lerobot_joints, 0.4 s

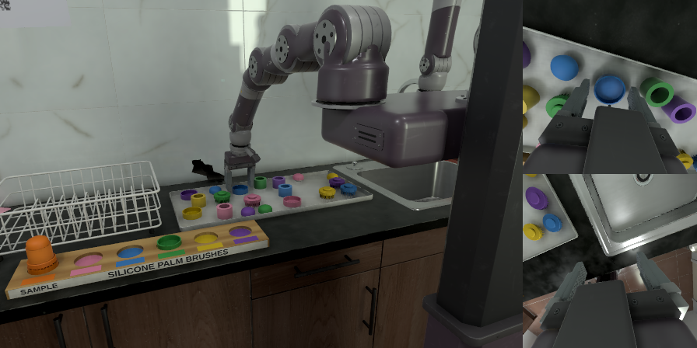R joints 12 9 49 116 -5 -1 5, 327 -245 200, 12 -3 -99, -21 -98 0, 94. L joints 5 94 -3 47 0 34 0, 621 239 32, 16 1 -99, 9 -100 0, 71. Torso joints 913. Base. Camera -492 554 451, 89 -32 -31, -34 -94 -2
{"right_j1.pos": 12.1, "right_j2.pos": 8.8, "right_j3.pos": 49.3, "right_j4.pos": 115.5, "right_j5.pos": -4.7, "right_j6.pos": -1.1, "right_j7.pos": 4.6, "right_grip.pos": 100, "left_j1.pos": 5.2, "left_j2.pos": 93.8, "left_j3.pos": -3.2, "left_j4.pos": 46.7, "left_j5.pos": 0.4, "left_j6.pos": 33.6, "left_j7.pos": -0.2, "left_grip.pos": 76, "t1.pos": 913.0, "forward.pos": 0.0, "left.pos": 0.0, "turn_left.pos": 0.0}

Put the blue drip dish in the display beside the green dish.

{"right_j1.pos": 12.1, "right_j2.pos": 8.9, "right_j3.pos": 49.3, "right_j4.pos": 115.5, "right_j5.pos": -4.7, "right_j6.pos": -1.1, "right_j7.pos": 4.6, "right_grip.pos": 100, "left_j1.pos": 5.1, "left_j2.pos": 94.6, "left_j3.pos": -3.5, "left_j4.pos": 45.8, "left_j5.pos": 0.4, "left_j6.pos": 34.0, "left_j7.pos": -0.2, "left_grip.pos": 57, "t1.pos": 913.0, "forward.pos": 0.1, "left.pos": 0.1, "turn_left.pos": 0.0}
